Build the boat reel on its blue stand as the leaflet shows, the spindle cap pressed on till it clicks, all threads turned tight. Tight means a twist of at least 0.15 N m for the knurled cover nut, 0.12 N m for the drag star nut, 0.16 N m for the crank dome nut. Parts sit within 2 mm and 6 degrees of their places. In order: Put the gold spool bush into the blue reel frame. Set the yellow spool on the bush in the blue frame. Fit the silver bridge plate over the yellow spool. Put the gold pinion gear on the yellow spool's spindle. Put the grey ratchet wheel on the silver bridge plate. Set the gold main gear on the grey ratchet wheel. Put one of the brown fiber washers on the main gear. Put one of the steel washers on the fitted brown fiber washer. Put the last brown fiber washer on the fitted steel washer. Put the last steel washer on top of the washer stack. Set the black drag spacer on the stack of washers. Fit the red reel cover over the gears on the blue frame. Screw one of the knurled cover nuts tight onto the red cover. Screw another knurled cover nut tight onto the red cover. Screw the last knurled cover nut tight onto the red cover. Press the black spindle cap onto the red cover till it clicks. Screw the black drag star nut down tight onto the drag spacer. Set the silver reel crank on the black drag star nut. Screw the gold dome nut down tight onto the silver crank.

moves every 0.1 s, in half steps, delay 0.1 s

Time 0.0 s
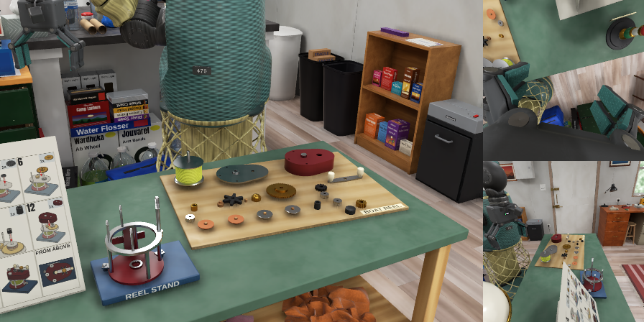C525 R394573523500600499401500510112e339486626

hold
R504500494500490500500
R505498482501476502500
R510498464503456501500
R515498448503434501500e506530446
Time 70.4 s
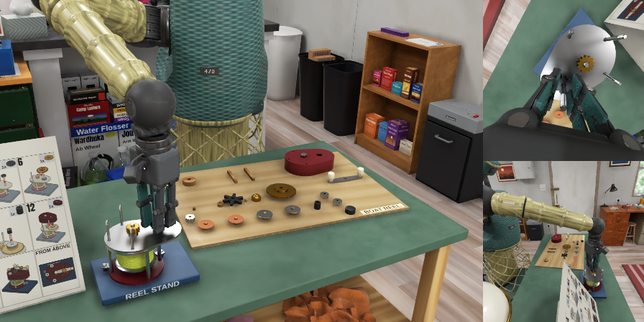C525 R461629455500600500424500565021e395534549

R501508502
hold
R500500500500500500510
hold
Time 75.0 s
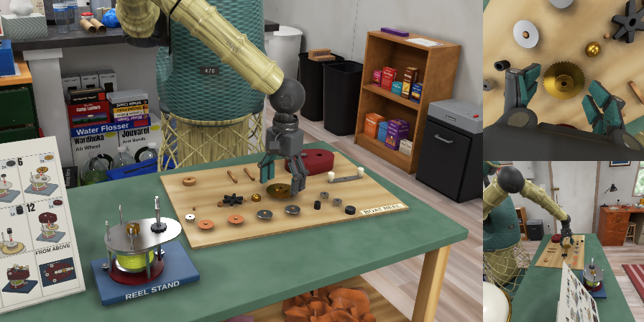C525 R530651532500600499425501566085e437519553

R500504500
hold
R500500500500500500476
hold
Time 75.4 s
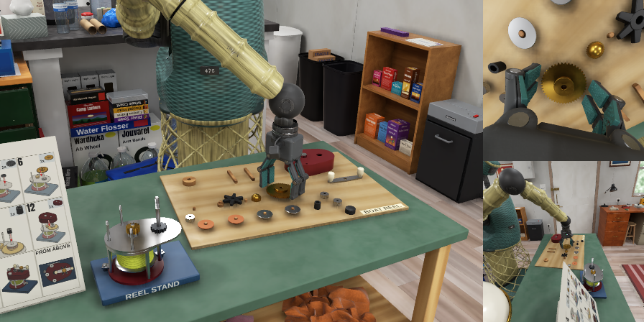C525 R530652532500600499425501566085e437519553

hold
hold
hold
hold
hold
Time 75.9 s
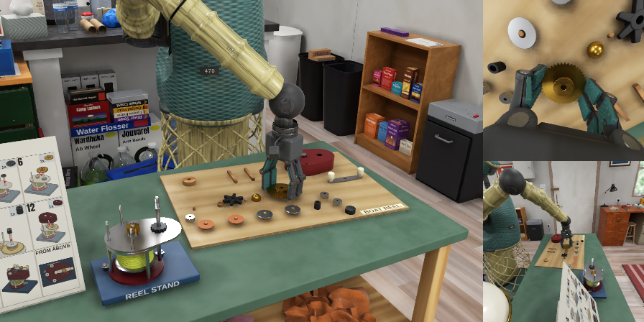C525 R530652532500600499425501566070e437519553

R500486500
R499470498
R495444494e476476509
R488424488e463470511
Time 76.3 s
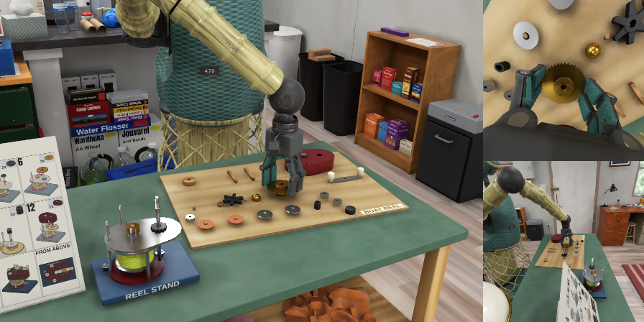C525 R529646532500600499425501566070e434516554

R473416471e451468512
R461416454e442472512
R450426442e438482509
R444434434e439488507
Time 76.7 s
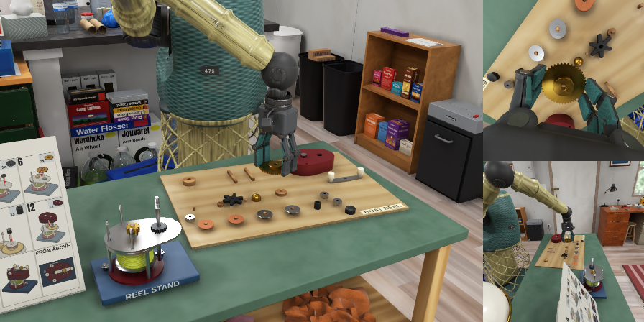C525 R521628523500600499425501566070e422510557

R441442433e443494505
R440448429e446496503
R438454425e451500503
R435456424e454504502
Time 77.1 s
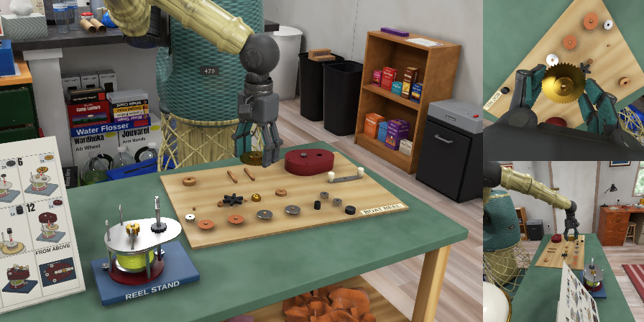C525 R510618509500600499425501566070e413509558

R435460424e459506502
R435460424e462508500
R435464424e466512498
R435466423e471512498
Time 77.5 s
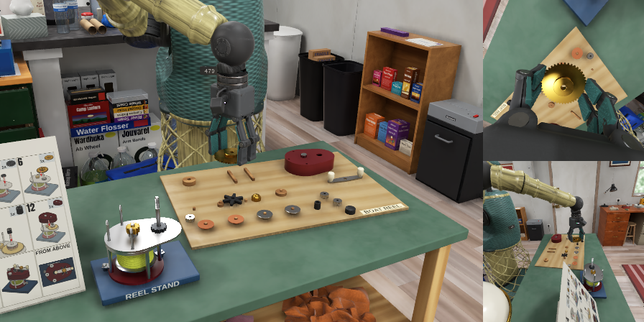C525 R493609491500600500425501566070e401511558

R432466422e476514496
R434468421e480514496
R434474421e486516493
R431482420e489522490
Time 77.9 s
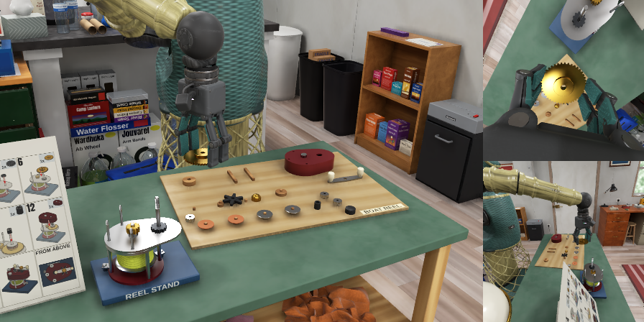C525 R478602474500600500425500566070e396515557

R431494420e490532485
R435508423e496536482
R446532437e500540480
R462550452499498503500e502542481
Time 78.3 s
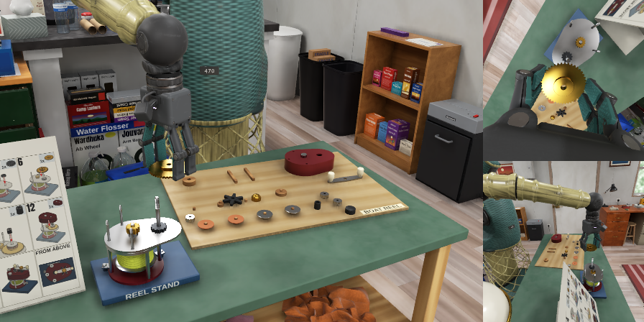C525 R465603460500600500425500566070e394520555

R479548475
R494534492498500501500
R501516502
hold
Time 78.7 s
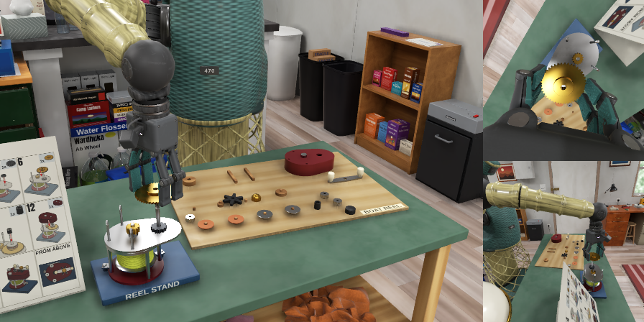C525 R461612455499600500425500566070e395527551

hold
hold
R503498501
R503500501
R503502501
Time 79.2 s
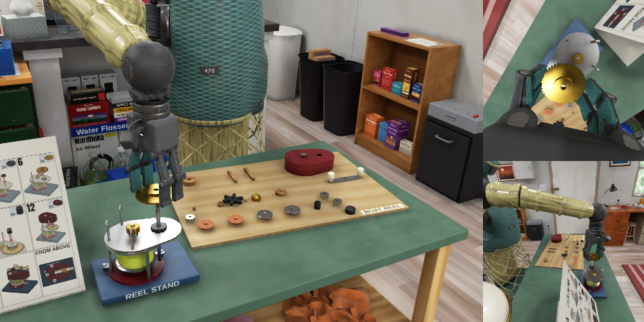C525 R461612455499600500424500566070e395527551

R501504502
R501504502
R500504500
R500504500
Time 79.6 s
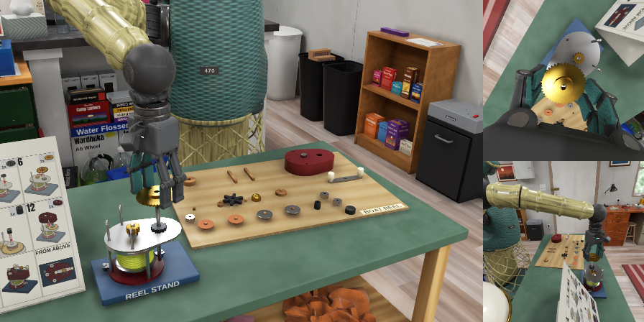C525 R461614455499600500424500566070e395528551

hold
R501502502
R500502500
R500506500
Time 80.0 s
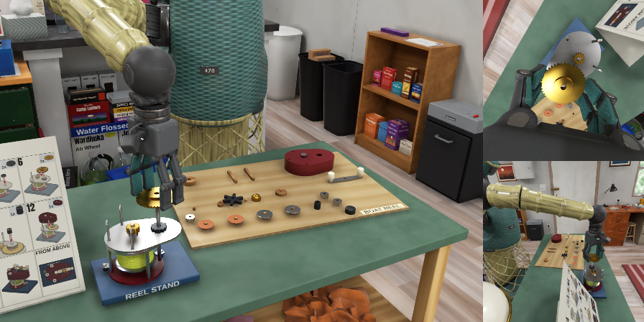C525 R461614455499600500424500566070e395528551

R500508500
R501508502
R501508502
R501508502
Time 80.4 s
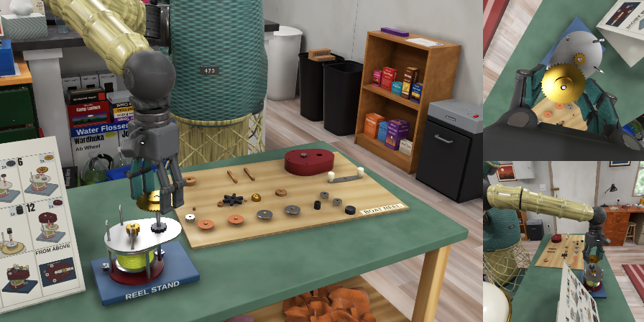C525 R461617455499600499424500566070e395529551

R500510500
R500510500
R500508500
R503508501
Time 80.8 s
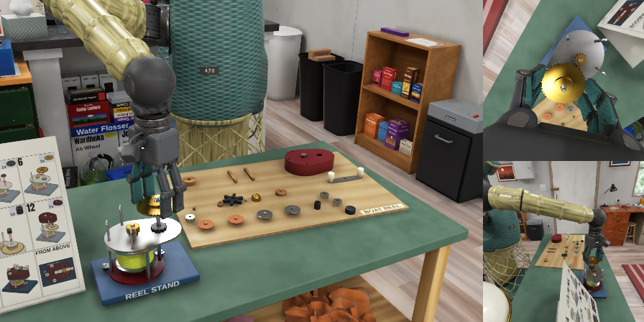C525 R461619455499600500424500566070e395530550

R503508501
R501508502
R500508500e495512498
R500508500e495512498
